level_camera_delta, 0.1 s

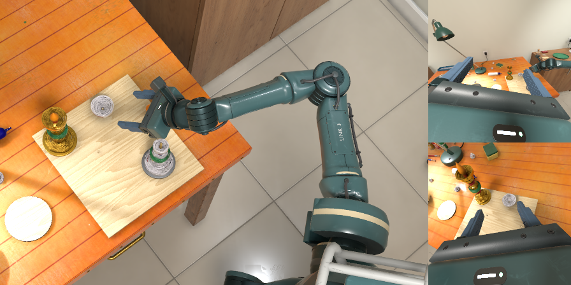R -13 1521 638, -71 64 29, 38 1 92, 73. L 1 1194 132, -51 7 86, 83 29 47, 110. Base. Camera 1687, 11 93 35, 99 -12 0

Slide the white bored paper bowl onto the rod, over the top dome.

R471525528500493501500 L500500500 B500500500
